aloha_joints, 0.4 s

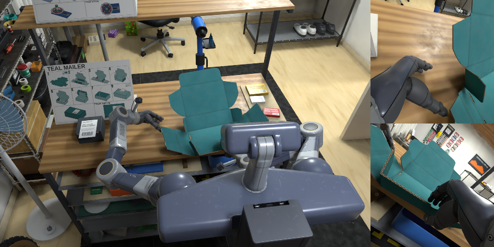R joints 25 79 -106 130 5 -97 98, 432 -28 915, 49 7 -87, 86 13 50, 29, tips 15 25 124, 21 68 126, 4 69 125, -12 70 121, -27 72 109. L joints 48 78 -76 49 118 -69 12, 629 255 918, -22 -77 -59, -96 6 28, 96, tips 15 12 123, 21 -102 125, 4 -107 125, -12 -107 121, -28 -105 102. Torso joints 483. Base. Camera -390 225 1926, 70 -6 -71, -11 -99 -2
[0.846, 1.370, -1.334, 0.853, 2.056, -1.203, 0.206, 1.00, 0.015, 0.012, 0.123, 0.021, -0.102, 0.125, 0.004, -0.107, 0.125, -0.012, -0.107, 0.121, -0.028, -0.105, 0.102, 0.439, 1.371, -1.845, 2.272, 0.084, -1.686, 1.702, 0.30, 0.015, 0.025, 0.124, 0.021, 0.068, 0.126, 0.004, 0.069, 0.125, -0.012, 0.070, 0.121, -0.027, 0.072, 0.109, 0.483, 0.000, 0.000, 0.000]

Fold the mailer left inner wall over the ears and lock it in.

[0.846, 1.370, -1.334, 0.853, 2.056, -1.203, 0.206, 1.00, 0.015, 0.012, 0.123, 0.021, -0.106, 0.124, 0.004, -0.106, 0.125, -0.012, -0.108, 0.121, -0.028, -0.104, 0.102, 0.437, 1.371, -1.841, 2.265, 0.086, -1.681, 1.699, 0.13, 0.015, 0.032, 0.124, 0.021, 0.056, 0.125, 0.004, 0.059, 0.126, -0.012, 0.062, 0.121, -0.028, 0.062, 0.109, 0.483, 0.000, 0.000, 0.000]
